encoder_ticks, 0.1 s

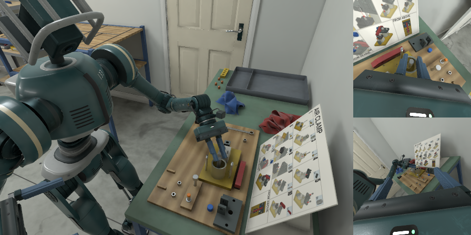R joints -21 30 59 134 -56 79 -24, 293 -302 1149, 57 82 -7, 77 -57 -30, 110. L joints 27 29 -24 112 -131 71 -8, 523 113 974, 54 -54 -64, -71 -71 0, 23. Torso joints 428. Base. Camera 600 -424 1542, -33 73 -60, 92 39 -3
1812,2389,2715,3572,1415,2951,1770,110,2351,2377,1779,3326,559,2861,1958,23,428,0,0,2048

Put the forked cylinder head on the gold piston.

1812,2389,2715,3571,1415,2951,1769,110,2391,2333,1750,3340,476,2915,2059,55,429,0,0,2048
